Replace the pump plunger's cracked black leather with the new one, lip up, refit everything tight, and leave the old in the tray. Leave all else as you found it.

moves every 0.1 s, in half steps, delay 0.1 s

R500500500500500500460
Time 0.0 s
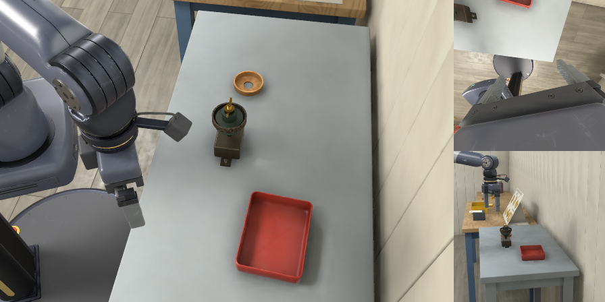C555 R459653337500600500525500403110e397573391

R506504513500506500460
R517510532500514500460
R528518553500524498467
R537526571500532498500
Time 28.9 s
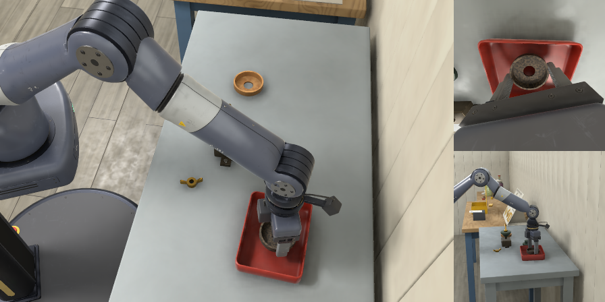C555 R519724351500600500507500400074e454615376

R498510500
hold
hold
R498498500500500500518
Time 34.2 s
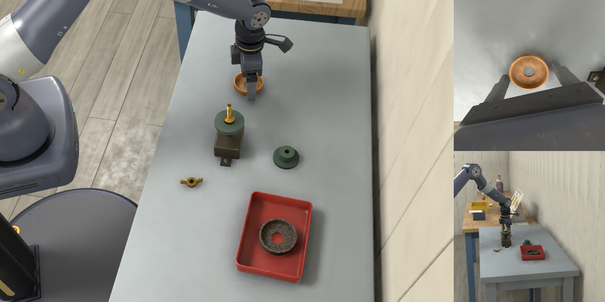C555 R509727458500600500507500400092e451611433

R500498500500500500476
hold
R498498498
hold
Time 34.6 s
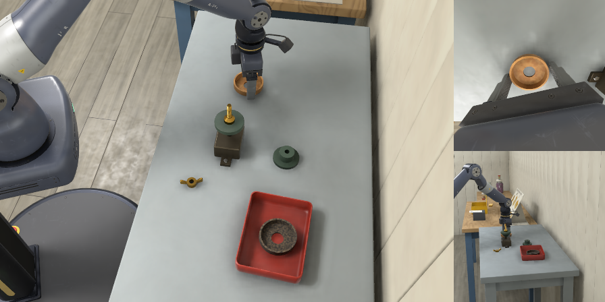C555 R509727458500600500507500400077e452611433

hold
hold
hold
R498498498500500500490
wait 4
R500474498
R497446494
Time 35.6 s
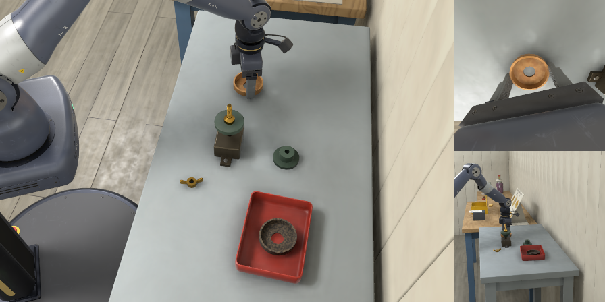C555 R509727458499600499507499400074e451611433

R493422481
R489410467
R485410454
R483414440500500500500
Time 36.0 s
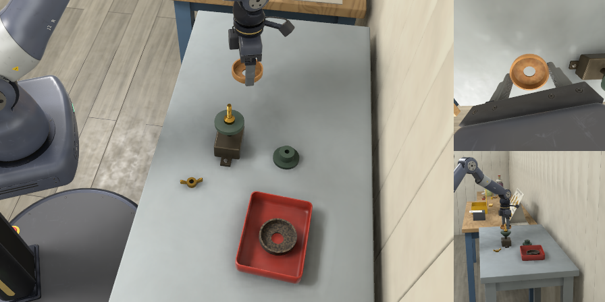C555 R508709453500600500507500400074e445602429

R479424428
R477432423
R474442417
R473450411
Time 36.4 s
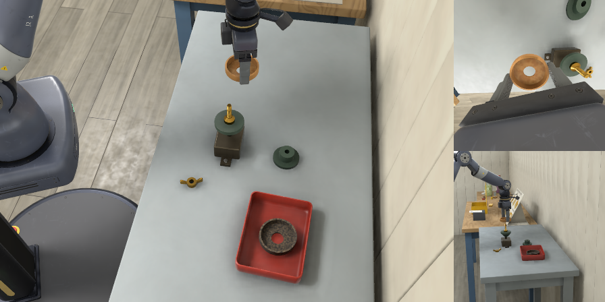C555 R504695440500600500507500400074e435590419

R472460405
R472472405
R477494423
R482512442
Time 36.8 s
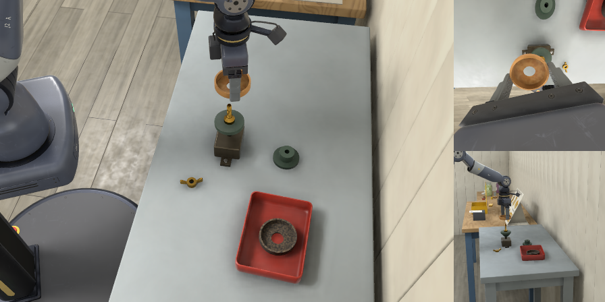C555 R498686418500600500507500400074e427583410

R491518467
R496514488
R498508498
hold
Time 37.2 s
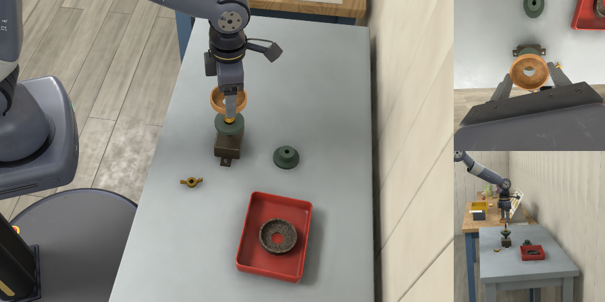C555 R496689412500600500507500400074e426582407

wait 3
R500510498
R502522498
R502534500
R500542500
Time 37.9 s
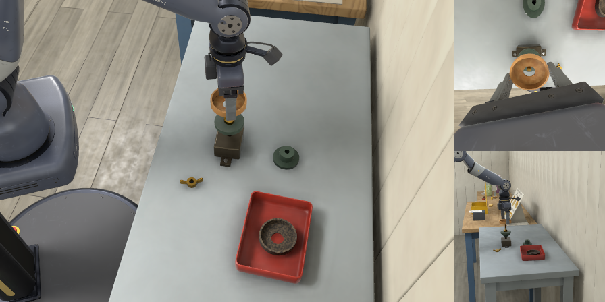C555 R496692412500600500507500400074e428583407

R498546500
R498544498
R498534498
R500520498
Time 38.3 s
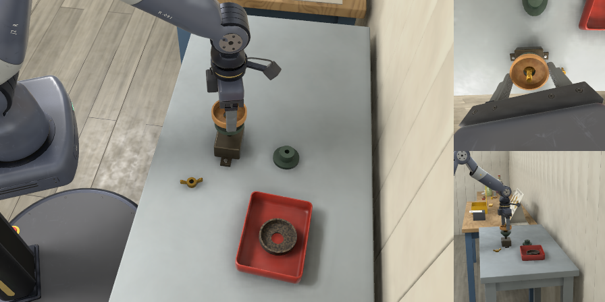C555 R496702412500600500507500400074e433587407

R500508500
hold
hold
R498500498500500500518
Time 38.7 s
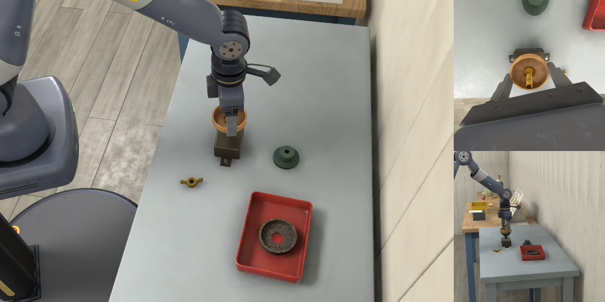C555 R496705412500600500507500400074e435588407

hold
hold
hold
hold
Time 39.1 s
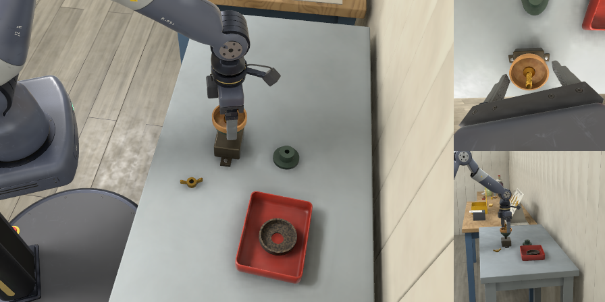C555 R496705412500600500507500400092e435588407

hold
R500486500
R498464500
R498446500
R498436498
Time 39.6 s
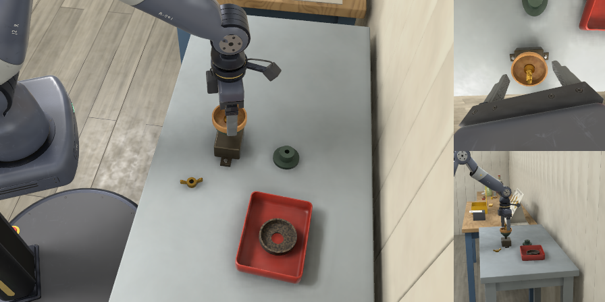C555 R496701412500600500507500400092e433587407

R506446497500500500462
R521472493
R542500486
R563522477
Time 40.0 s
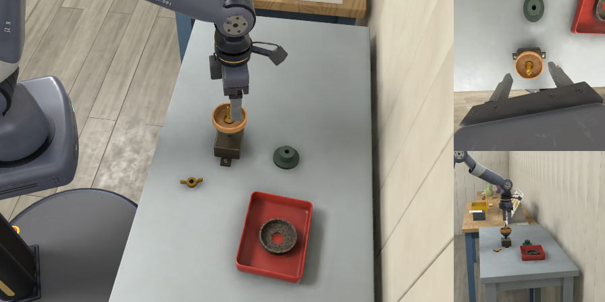C555 R500691411500600500507500400072e429584407

R577538473
R579548472
R577556475
R571564476
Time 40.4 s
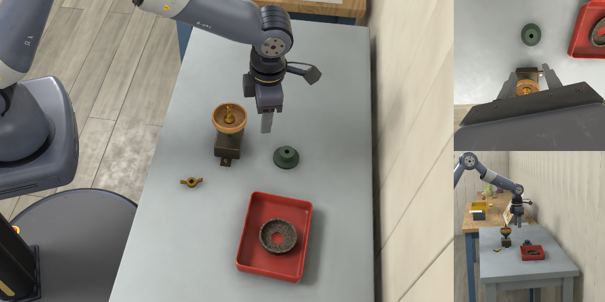C555 R516700405499600500507500400054e443594405

R558564480
R538556486
R521540493
R508526497
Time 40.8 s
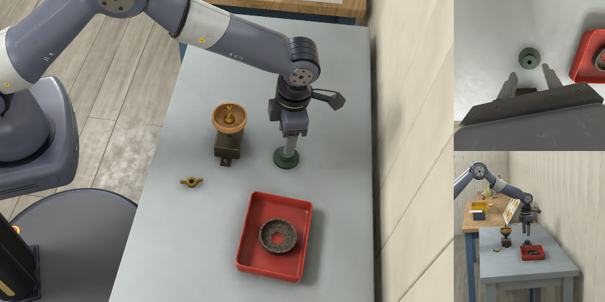C555 R527712402499600500507500400054e455608403

R502512498
hold
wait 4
R498498502
hold
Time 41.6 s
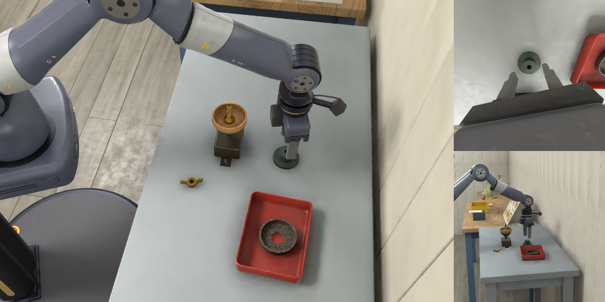C555 R528716401500600500507500400054e457611402

hold
hold
R496520501500510500494
R496538501500518500500
